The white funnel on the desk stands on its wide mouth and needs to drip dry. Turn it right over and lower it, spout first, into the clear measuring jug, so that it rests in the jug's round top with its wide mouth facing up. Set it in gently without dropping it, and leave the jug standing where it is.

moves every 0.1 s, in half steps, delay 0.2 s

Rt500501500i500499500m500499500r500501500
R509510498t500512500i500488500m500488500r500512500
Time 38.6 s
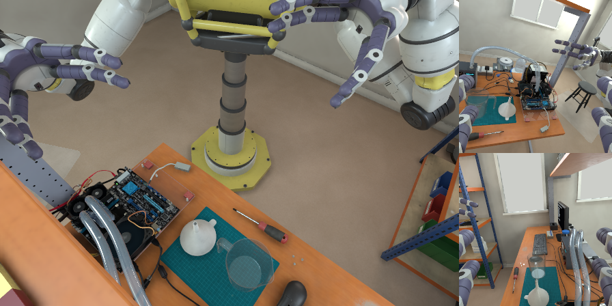C555 R423598346583507444444507417202t529383735i529616735m471616735r471384735e341685465 L546585377419529450443472577202t529617735i529383734m471383734r471617734e677661415

R526524494
R545540492501504502500t500510499i500489499m500489499r500511499
R558552489505508503500t500506499i500490499m500490499r500510499
R569560490511512507500t500505500i500489500m500489500r500511500
R574566490513518510500t500506500i500488500m500488500r500512500e513512500
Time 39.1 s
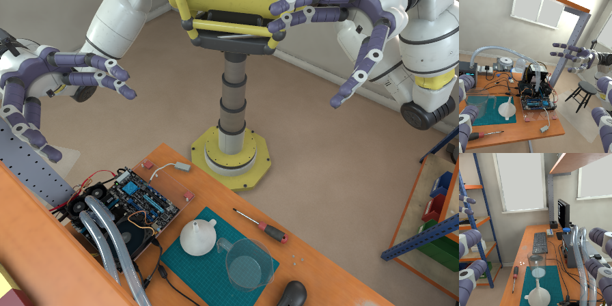C555 R429604345582508443442507419180t529397734i529602735m471602735r471398735e343688465 L546585376419529450442472577202t529617735i529383734m471383734r471617734e677661415

R578570489516522513500t500507500i500488500m500488500r500512500e517508489
R578570486518524513500t500508500i500488500m500488500r500512500e524504476
R576568483520526515500t500509500i500488500m500488500r500512500e533496461
R575568478521526517500t500509500i500488500m500488500r500512500e544494446
R574564477521526517500t500509500i500488500m500488500r500512500e557492436
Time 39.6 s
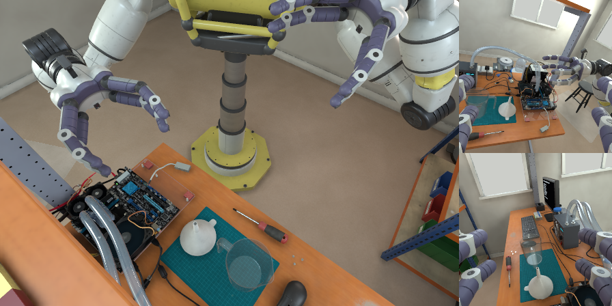C555 R450625340566527430426512434146t529410734i529581734m471581734r471419734e349691462 L546585377419529450442472577202t529617735i529383734m471383734r471617734e677660414

R568560476521526517500t500509500i500488500m500488500r500512500e565488430
R564558477521526517500t500510500i500488500m500488500r500512500e569484426
R562556481521526517500t500510500i500488500m500488500r500512500e574480425
R559556484521528517500t500510500i500488500m500488500r500512500e578476427
R554550490521528517500t500511500i500488500m500488500r500512500e569464429
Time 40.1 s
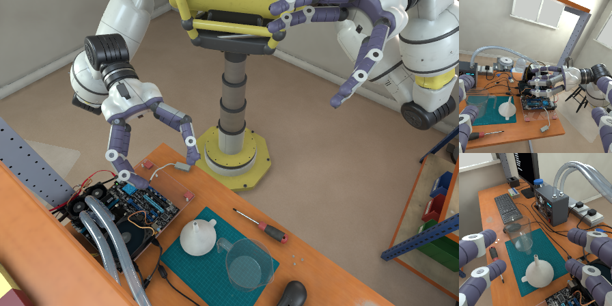C555 R467643333543548424411511457112t529426734i529563734m471563734r471437734e367689445 L546585377419529450442472577202t529617735i529383734m471383734r471617734e677660414

R546546496522526518500t500512500i500488500m500488500r500512500e549444430
R539546497522526518500t500512500i500488500m500488500r500512500e538430429
R532546495521524517500t500512500i500488500m500488500r500512500e531430437
R527546496518520513500t500512500i500488500m500488500r500512500e526436446
R517540492515514509500t500512500i500488500m500488500r500512500e508446462
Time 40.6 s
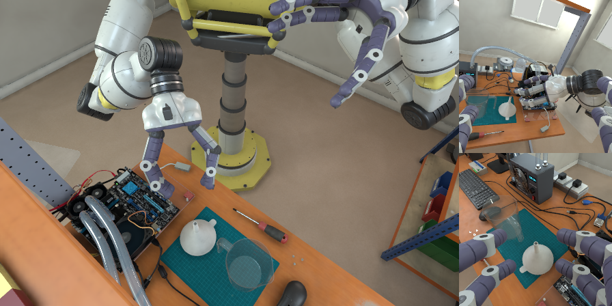C555 R478657331515566426402503482075t529444734i529544734m471544734r471456735e380676427 L546585377419529450442472577202t529617735i529383734m471383734r471617734e677660415

R510540490508506504500t500512500i500490500m500490500r500505500e487458480
R504528489t500512500i500495500m500495500r500505500e481476495
Rt500512500i500497500m500497500r500504500e486490501
Rt500502499i500496499m500496499r500505499
R498500501502498499500t500508497i500484495m500484495r500517495
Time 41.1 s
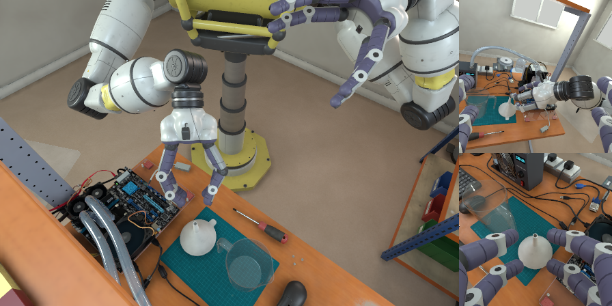C555 R480665329507570429401499490042t529464734i529532734m471532734r471467735e379667422 L546585376419529450442472577202t529617735i529383734m471383734r471617734e677660415

Rt500503499i500496499m500496499r500504499
R500510497t500510498i500491497m500491497r500510497e490492500
R502524490t500500502i500509503m500509503r500491503e478480498
R502540483e465468498
R502552480e464470500
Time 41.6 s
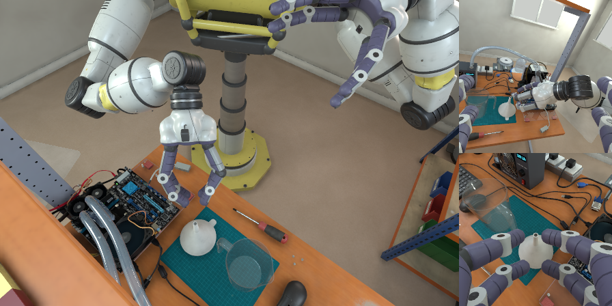C555 R480667329507571430401500489024t529472732i529521731m471521731r471478732e378666422 L546585377419529450443472577202t529617735i529383734m471383734r471617734e677661415

R501558479r500497501e475492507
R501560479t500501500i500499500m500499500r500501500e490516513
R502558480t500504500i500495500m500495500r500505500
R503546485
R502532490t500504500i500495500m500495500r500505500
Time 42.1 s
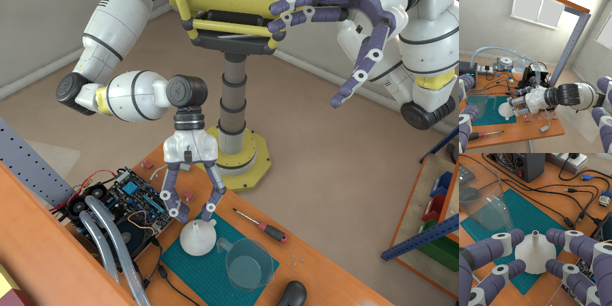C555 R481681323507571430401499490034t529470734i529529734m471529734r471470735e372663422 L546585376419529450442472577202t529617735i529383734m471383734r471617734e677661415

R499522493t500504500i500495500m500495500r500505500
R499514496t500504500i500495500m500495500r500505500
Rt500504500i500495500m500495500r500505500
Rt500504500i500495500m500495500r500505500
Rt500504500i500495500m500495500r500505500
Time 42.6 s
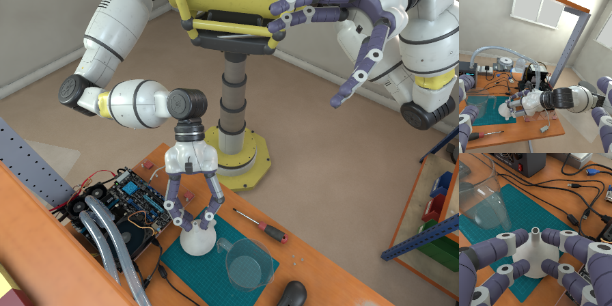C555 R481688321507571430401500489018t529478734i529521734m471521734r471479735e372666424 L546585377419529450443472577202t529617735i529383734m471383734r471617734e677661415

Rt500504500i500499500m500495500r500505500
Rt500499500m500495500r500505500
Ri500500499m500495500r500505500
Rm500495500r500505500
Rt500501500i500499500m500499500r500501500
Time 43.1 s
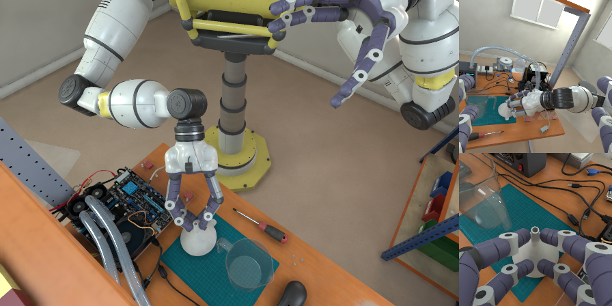C555 R481688321508571430401500489015t529479735i529520735m471514735r471485735e372666424 L546585377419529450443472577202t529617735i529383734m471383734r471617734e677661415

Rt500507498i500491497m500493497r500507497
Rt500512496i500482494m500485493r500515493
Rt500515494i500478491m500480490r500520490
hold
Rt500515494i500479491m500481491r500520491
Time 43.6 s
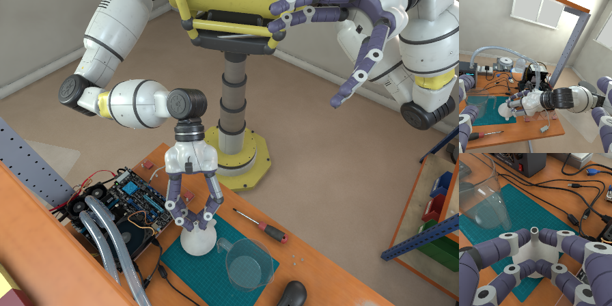C555 R481688321508571430401500489010t529481734i529517734m471510733r471490733e372666424 L546585377419529450443472577202t529617735i529383734m471383734r471617734e677661415

hold
Rr500519491
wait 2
R495488509 L495510481503500500500t500493500i500507500m500507500r500493500
R489476519502500499500 L489522458506498501500t500488500i500512500m500512500r500488500
R484464525502504493500 L484530439514494504500t500489500i500512500m500512500r500488500
R485462530503506487500 L481534435522490508500t500492500i500511500m500511500r500489500
R485460530507510479500 L483534437529488510500t500494500i500511500m500511500r500489500e472516484
R488466523509514472500 L485532443532486511500t500495500i500511500m500511500r500489500e471512483
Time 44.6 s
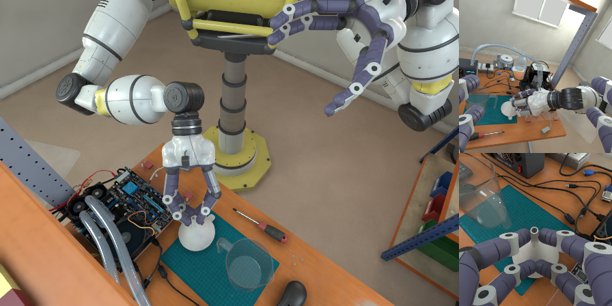C555 R479684324508571430401502490010t529481734i529517734m471510733r471490733e370665425 L544589369419531450442468574185t529606735i529395735m471395735r471605735e675663414

R490470516509516470500 L486532447532484511500t500494500i500511500m500511500r500489500
R493470516508516468500 L487530452533482509500t500493500i500511500m500511500r500489500
R493470516506514469500e495528519 L486530454533484509500t500492500i500511500m500511500r500489500
R493470516506516469500e498530520 L484528454534484511500t500491500i500504500m500504500r500496500
R491470515506516469500e499528518 L485530456533484509500t500491500i500504500m500504500r500496500
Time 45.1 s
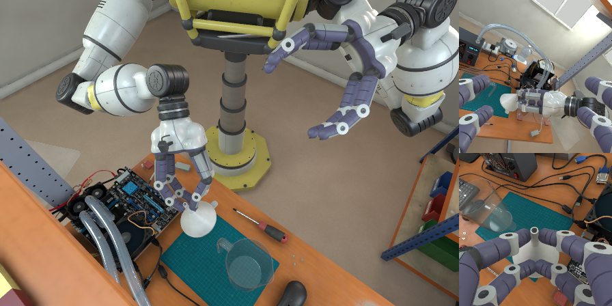C555 R476673331519572433405530504010t529481734i529517734m471510733r471490733e366671431 L540599353422539451438440551154t529594735i529414735m471414735r471586735e667665409

R491466515508514468500e499526518 L485528458532486511500t500491500i500503500m500503500r500497500
R490466513507514471500 L484528461532486511500t500501500i500505500m500505500r500495500
R490466513507516471500 L484528461533484509500t500493500i500519500m500519500r500481500
R492466512506516469500 L484526464533484509500t500500499i500502500m500502500r500498500
R493466513506514469500 L482526468530486509500t500488500i500510500m500510500r500490500
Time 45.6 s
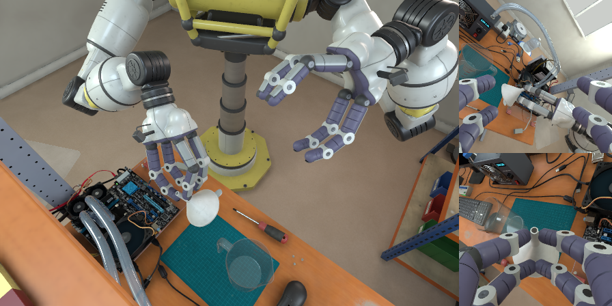C555 R474664335530569435418554520010t529481734i529517734m471510733r471490733e366678435 L535607341424546455440422521137t529584735i529421735m471421735r471579735e659666404

R492466512506516469500 L484526467532486511500t500500499i500490500m500490500r500510500
R493464511508516468500 L483528470532484511500t500501500
R493464511506514469500 L483526473532484511500e466508486
R492464509506514469500 L480524475533486509500
R492466509507516471500 L481524477532486508500
